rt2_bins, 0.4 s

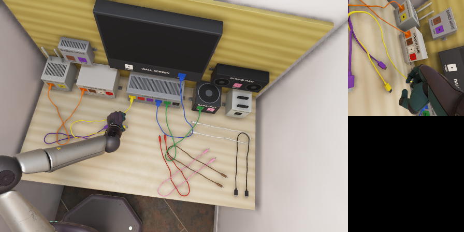R 608 -90 79, 24 -35 -91, 83 56 0, 8, tips 18 30 106, 18 64 107, 7 44 74, -10 40 66, -21 39 59. Base. Camera 310 -265 1158, 33 -6 -94, 12 -99 11

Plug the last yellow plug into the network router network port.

0 126 130 104 139 135 95 232 128 128 128 128 128 128 128 128 128 128 128 128 128 128 128 128 128 128
